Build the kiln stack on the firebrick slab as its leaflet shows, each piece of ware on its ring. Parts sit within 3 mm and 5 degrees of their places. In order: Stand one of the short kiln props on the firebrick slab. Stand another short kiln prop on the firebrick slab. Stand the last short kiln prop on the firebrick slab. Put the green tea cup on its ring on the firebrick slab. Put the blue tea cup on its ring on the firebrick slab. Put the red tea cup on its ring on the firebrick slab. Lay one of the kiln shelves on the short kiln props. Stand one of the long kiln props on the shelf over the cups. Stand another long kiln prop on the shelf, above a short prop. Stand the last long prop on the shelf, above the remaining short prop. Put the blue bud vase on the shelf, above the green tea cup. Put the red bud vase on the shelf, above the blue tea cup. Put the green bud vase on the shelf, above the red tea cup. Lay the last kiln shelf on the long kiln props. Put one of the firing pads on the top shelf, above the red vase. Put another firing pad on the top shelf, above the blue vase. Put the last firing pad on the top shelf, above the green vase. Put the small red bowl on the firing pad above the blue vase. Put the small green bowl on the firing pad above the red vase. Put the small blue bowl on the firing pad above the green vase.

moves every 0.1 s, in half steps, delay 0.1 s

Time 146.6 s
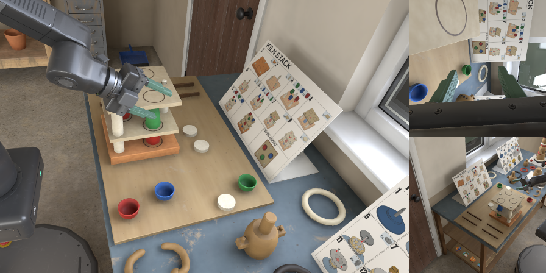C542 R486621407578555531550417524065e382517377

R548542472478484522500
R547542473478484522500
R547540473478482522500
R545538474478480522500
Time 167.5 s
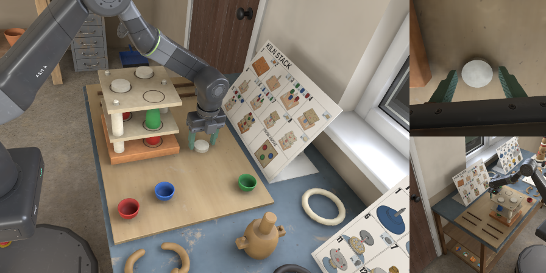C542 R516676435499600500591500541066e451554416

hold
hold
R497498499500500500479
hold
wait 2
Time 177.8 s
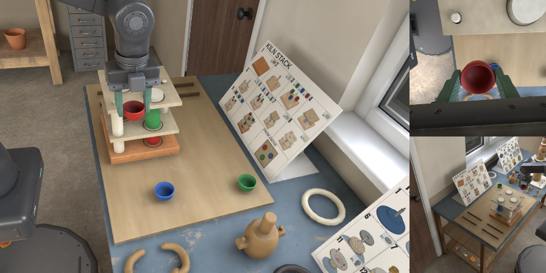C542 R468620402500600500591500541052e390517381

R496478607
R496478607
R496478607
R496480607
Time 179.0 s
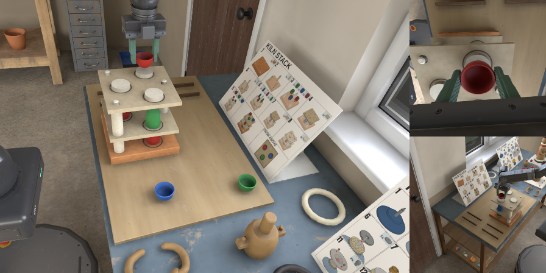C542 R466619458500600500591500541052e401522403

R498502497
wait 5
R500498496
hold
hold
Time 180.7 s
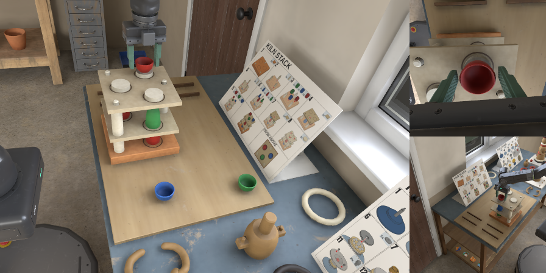C542 R466622457499600501591501541067e403523404

R499496498
R499486498
R502476496
R515464486
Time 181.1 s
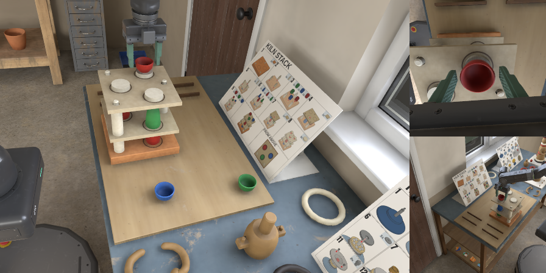C542 R466620457499600501591501541067e402523403

R533460473
R555474456
R573494443
R582512438
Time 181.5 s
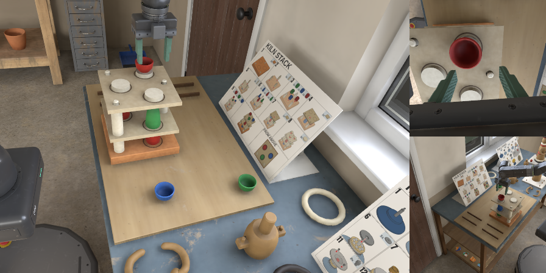C542 R476614450499600501591501541067e404522401

R585520439
R583524437499500498500
R583526437
R582528438
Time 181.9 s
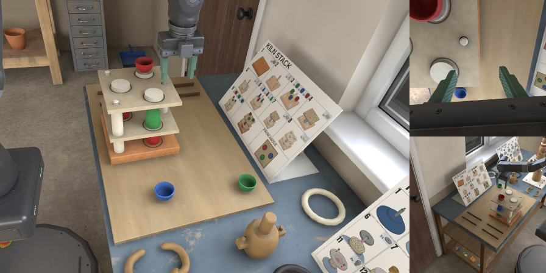C542 R494619437499600501591501541067e415526401

R582528438
R582526438
R582526438
R582526438
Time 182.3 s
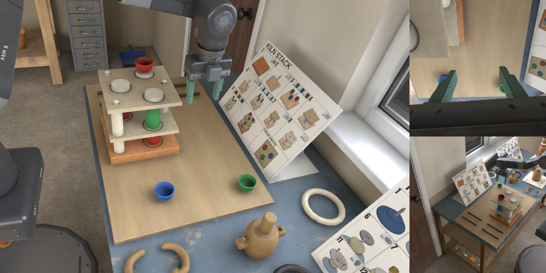C542 R513625423499600501591501541067e428532400

R582528438
R582528438
R583530440
R579536442
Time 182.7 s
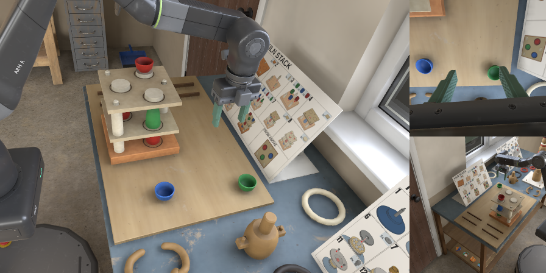C542 R531632410499600501591501541067e443540398

R574546445
R564560451
R549576462
R529588478
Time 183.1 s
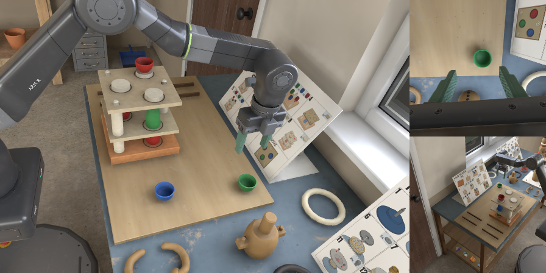C542 R547644398499600501591501541067e458553394

R511592491
R501582497
R499566498
R498544501
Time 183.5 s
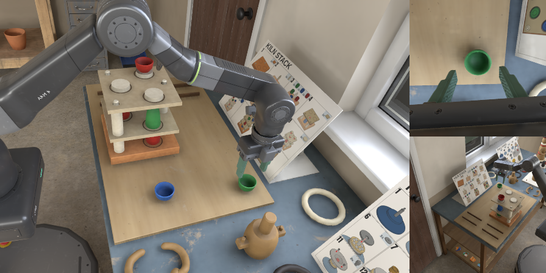C542 R550662396499600501591501541067e466563394

R498526501
R498508501
hold
hold
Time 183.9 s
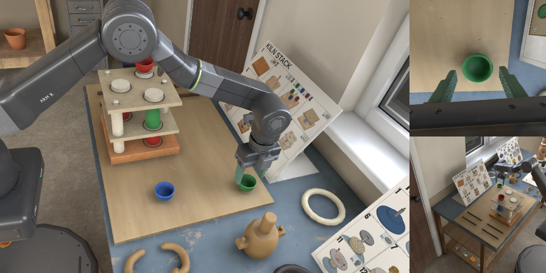C542 R550668396499600501591500541067e468566395

hold
hold
R497498502
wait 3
R498506501
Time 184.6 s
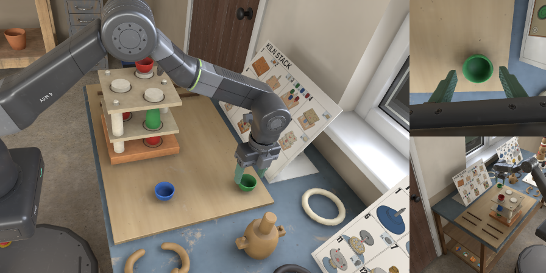C542 R550668397499600501591500541067e468566395

R498514501
R498524501499500498500
R498530501
R498526501
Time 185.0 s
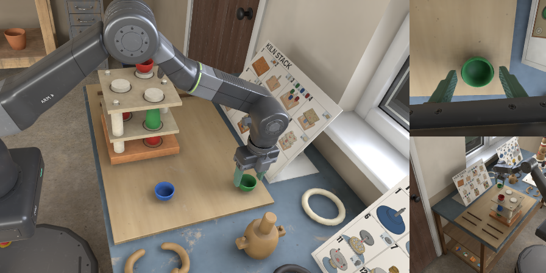C542 R550672397500600500591500541067e469567395

R498514501
R497504499
R497500499
hold
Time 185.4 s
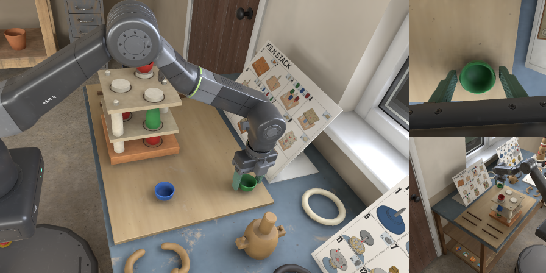C542 R550675397500600500591500541067e470569396

R498498501500500500479
hold
hold
hold
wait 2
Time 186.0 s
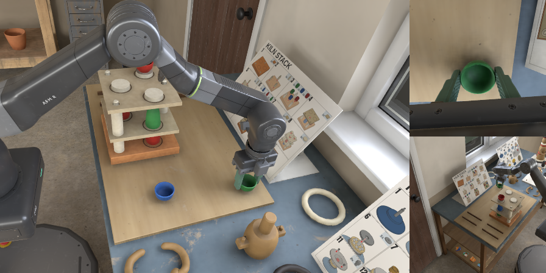C542 R550675397500600500591500541053e470569396

hold
R499488498500500500493
R497472499500500500504
R498448501
R498426501
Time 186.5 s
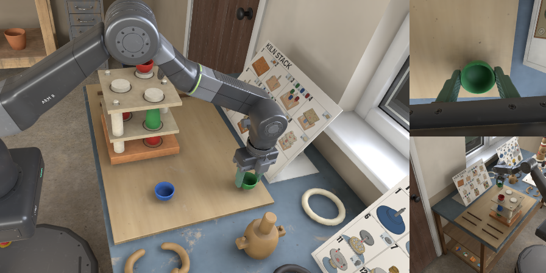C542 R550671397500600500591500541052e469567395

R497408499
R494398501
R477398509
R456406516
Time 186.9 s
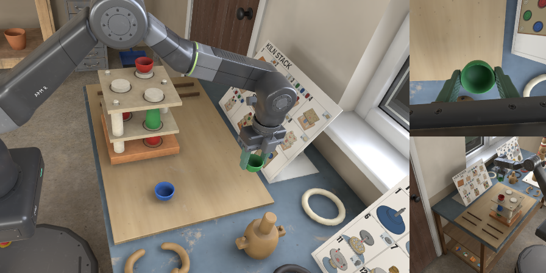C542 R549651397500600500591500541052e463559394

R435420524
R422436530
R414450535
R408458538
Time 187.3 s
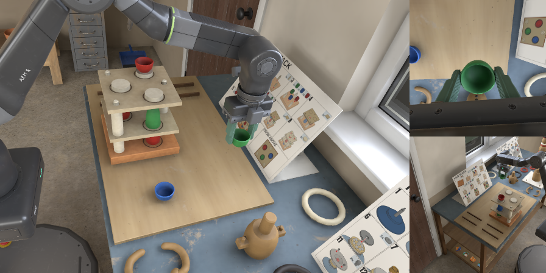C542 R534635403500600500591500541052e450545395

R406462537
R405464535
R406464537
R406464537
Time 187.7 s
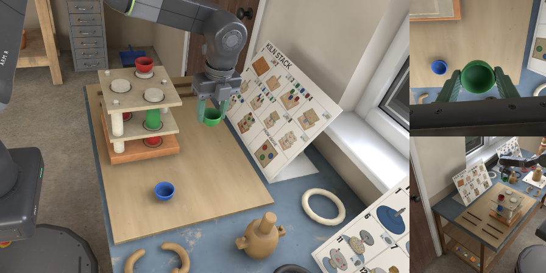C542 R514627411500600500591500541052e432533396

R406464537
R406466537
R406466537
R406464537
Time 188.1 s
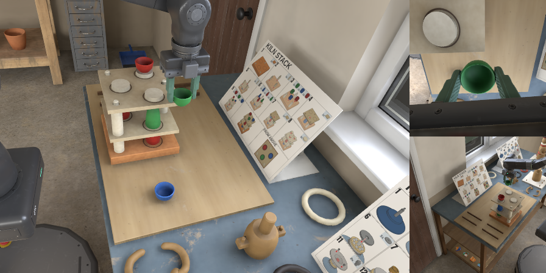C542 R494620420500600500591500541052e415524394

R405464535
R405466535
R406470537
R406476537
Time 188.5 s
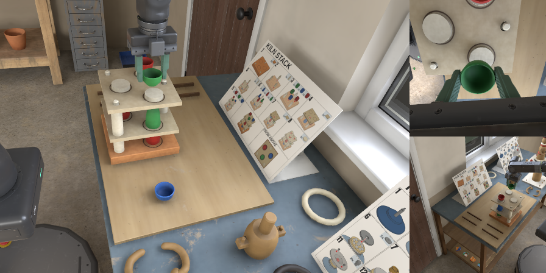C542 R473612428500600500591500541052e398519390

R413492533
R427512529
R449532521
R472542512
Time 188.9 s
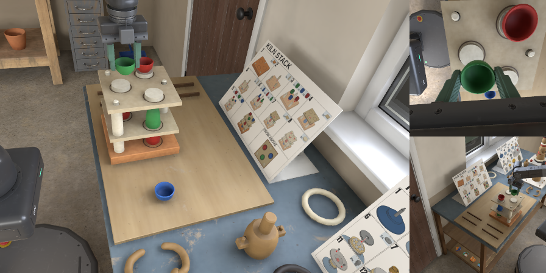C542 R456613435500600500591500541052e388517384

R489538504
R496526500
hold
hold
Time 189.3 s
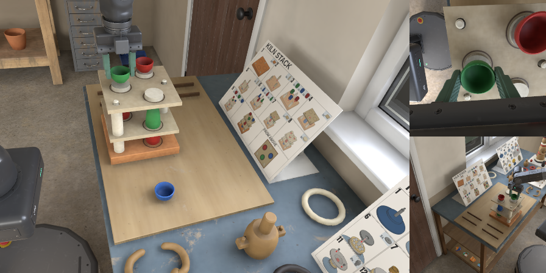C542 R453620436500600500591500541052e389517386

hold
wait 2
R502500499
hold
hold
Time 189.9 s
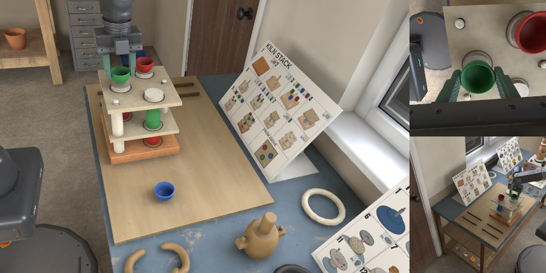C542 R453620436500600500591500541052e389517386

hold
R499506498
R497510499
R497510499
R499506498500500500514
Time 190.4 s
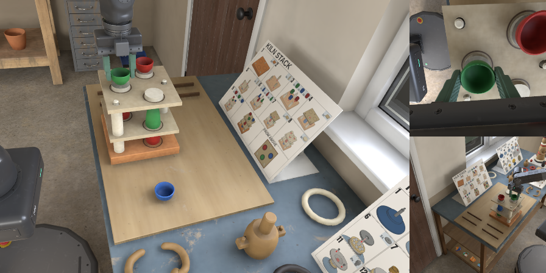C542 R453621436500600500591500541052e389518387

R499502498
hold
hold
hold
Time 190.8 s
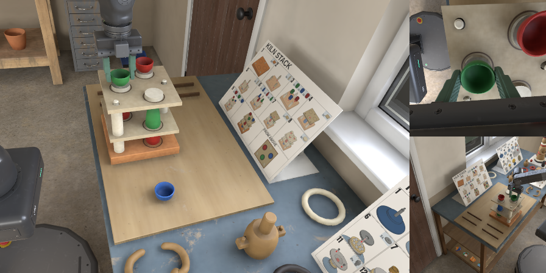C542 R453622436500600500591500541052e389518387

hold
R499498498
R499488498
R502474496
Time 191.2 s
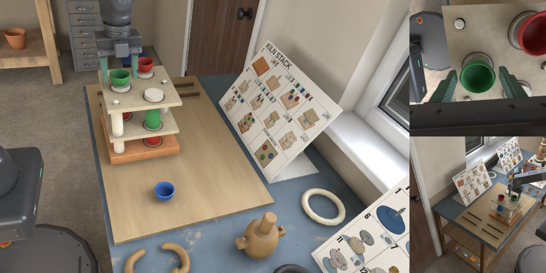C542 R453622436500600500591500541066e389518387

R509460488
R516456476
R529474455
R542498438
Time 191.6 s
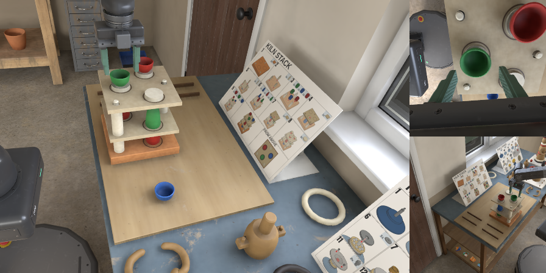C542 R456614432500600500591500541066e387517384

R551526428
R555544424
R557554423
R555556421499500498503
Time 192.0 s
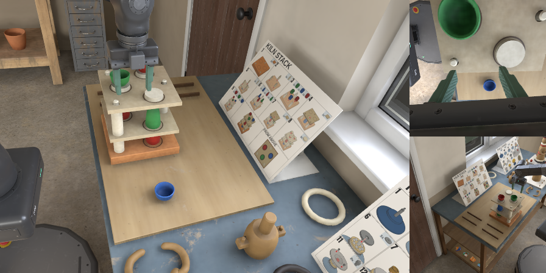C542 R467620416499600501591500541066e391518384

R554556422
R555556424
R553560425
R552562427
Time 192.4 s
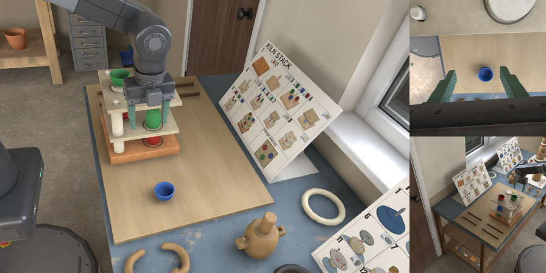C542 R479632400499600501591500541069e403520386

R548570432
R543578440
R533586453
R523590468
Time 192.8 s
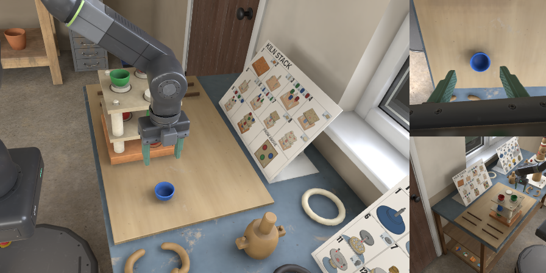C542 R489648386500600501591500541069e420525386

R510582482
R501568495
R500546500
R498526501
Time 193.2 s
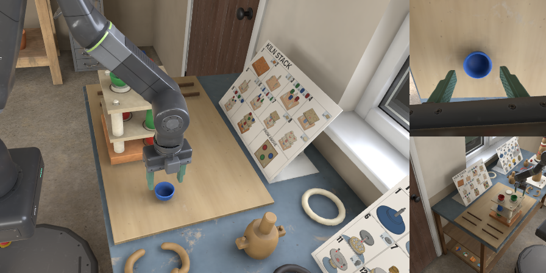C542 R491665382500600500591500541069e434532387

R497510499
R497502499
hold
hold
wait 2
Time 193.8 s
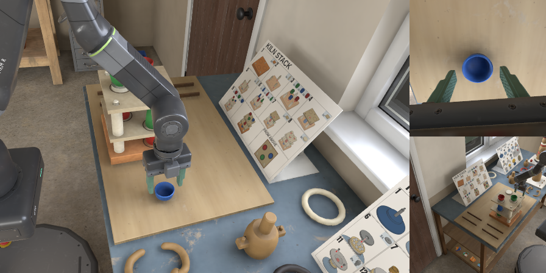C542 R491668382500600500591500541069e437534388

hold
R497498502
hold
R497498499
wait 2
R498506501
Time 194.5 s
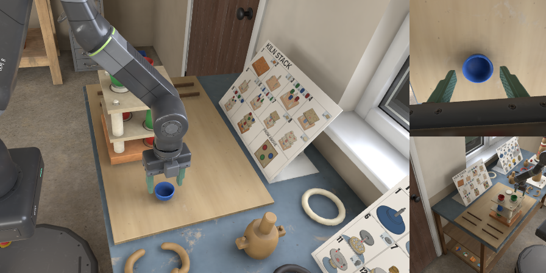C542 R491668382500600500591500541069e437534388

R498514501
R498524501502498499500
R498530501
R497524499
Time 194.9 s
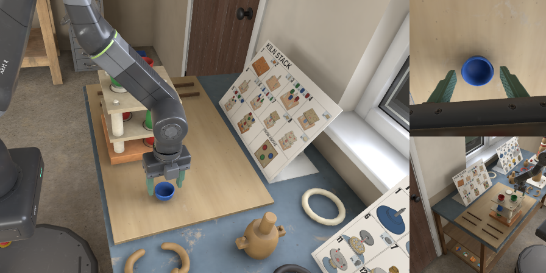C542 R491671383500600501591500542069e439535388

R497514499
R497506499
hold
hold
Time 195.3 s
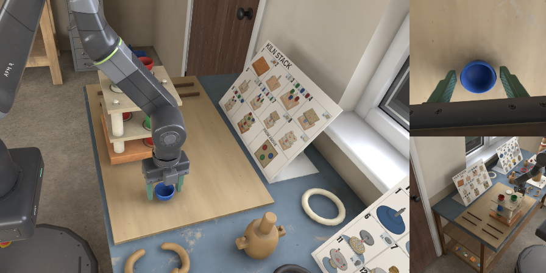C542 R491675382500600501591499542069e442538389

R498498501500500500477
hold
hold
hold
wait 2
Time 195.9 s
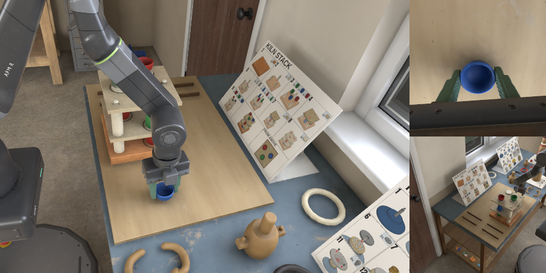C542 R491675383500600501591500542052e442538389

hold
R499498498500500500494
R499492498
R498482501
R498460501
R497434499
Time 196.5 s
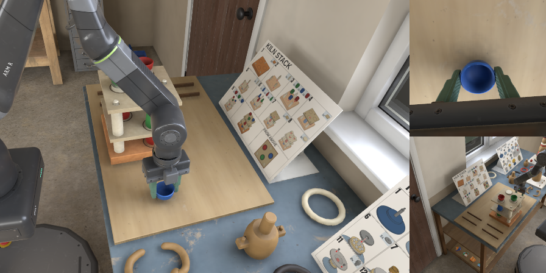C542 R491673383500600501591499542051e441537388

R497412499
R497398499
R498392504
R495392512
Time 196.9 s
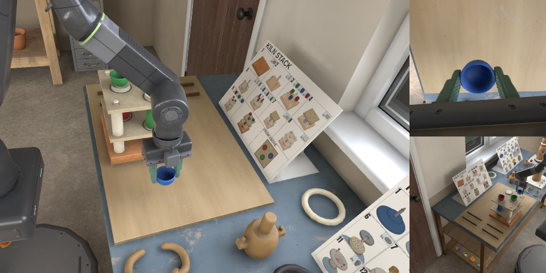C542 R491655382500600501591499542051e428529386

R489400529
R483410550
R478422569
R473436583
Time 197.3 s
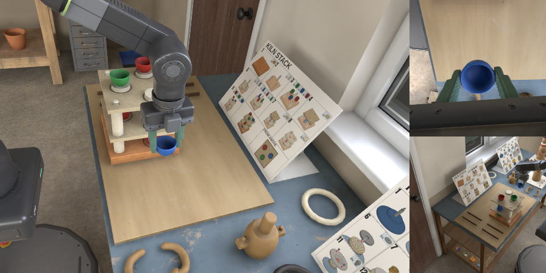C542 R489633389500600501591499542051e413522385

R470446592
R470454594
R473460595
R471468593
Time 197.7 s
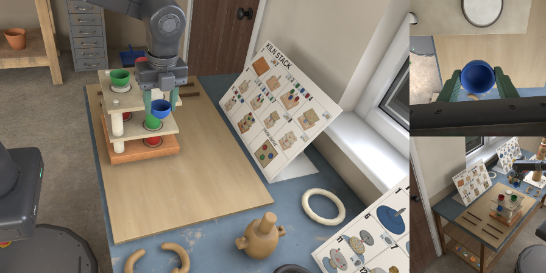C542 R483621408500600500591500542051e403520387

R474480582
R480496568
R487510545
R493518520
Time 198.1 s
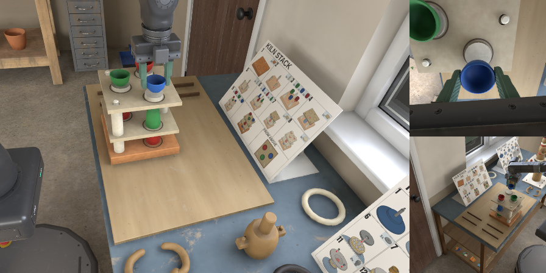C542 R478617426500600500591500542051e401520391

R496514505
R499506498
hold
R499500498
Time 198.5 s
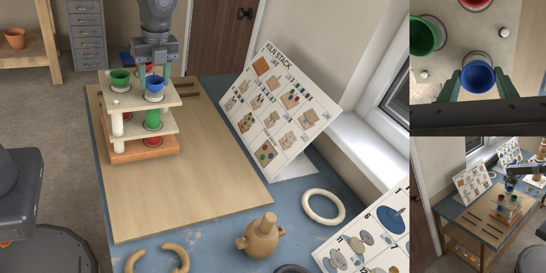C542 R477620429500600501591500542051e402520393

hold
hold
R499504498
R497510499
R497510499
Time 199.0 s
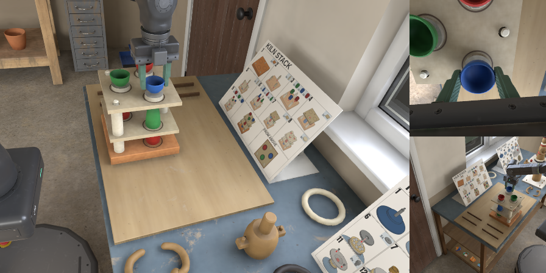C542 R477620429500600501591500542051e402520393

R499506498500502500515
R499502498
hold
hold
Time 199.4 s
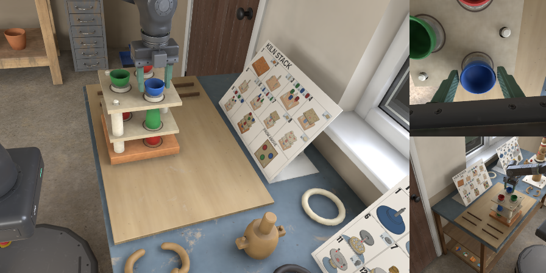C542 R477622429500600501591500541067e403521393

R499498498
R499488498
R499472498
R496448498
R491430496
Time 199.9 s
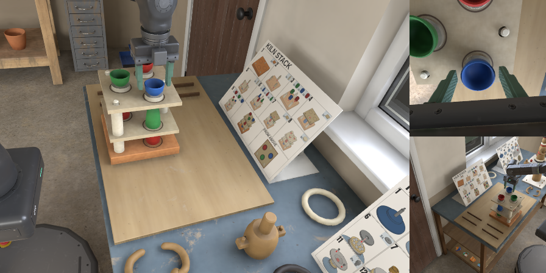C542 R477619429500600501591500541066e402520392

R473430490
R454440481500500500513
R427458471
R409474463
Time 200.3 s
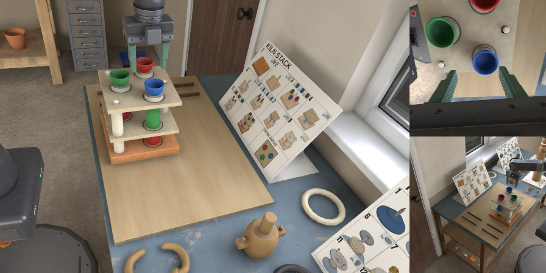C542 R472605427500600501591500541066e393518386

R400480461
R400482461
R403484462
R409486463
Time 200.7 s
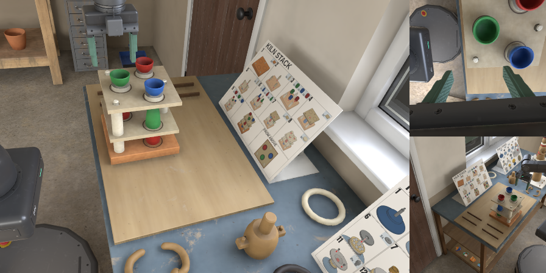C542 R451600419500600501591499541079e375517372

R421488468
R436490475
R458494483
R476496491
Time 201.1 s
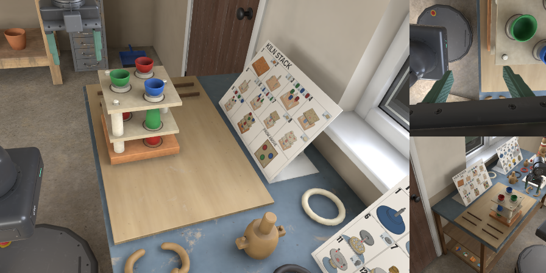C542 R434597412501600501591499541079e362520356

R489498497
hold
hold
R503500501
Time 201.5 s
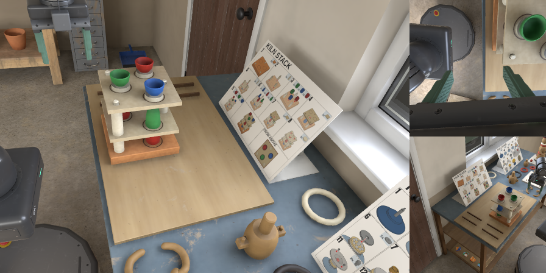C542 R430597411500600501591500541079e360521353

hold
hold
R503500501
hold
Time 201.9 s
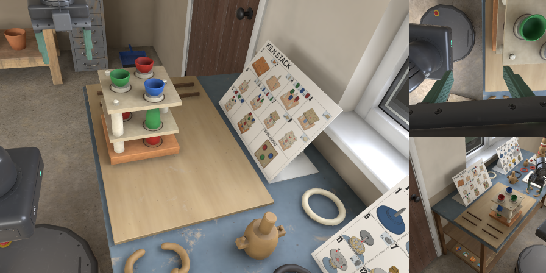C542 R430597411500600501591500541079e360521353

hold
hold
hold
hold
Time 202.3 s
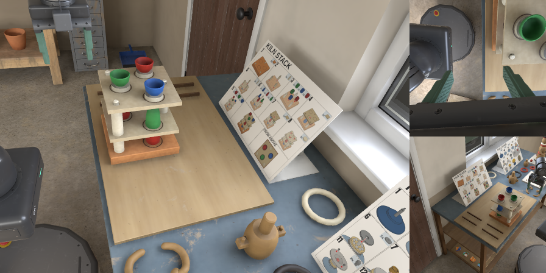C542 R430597411500600501591500541079e360521353

hold
hold
hold
hold
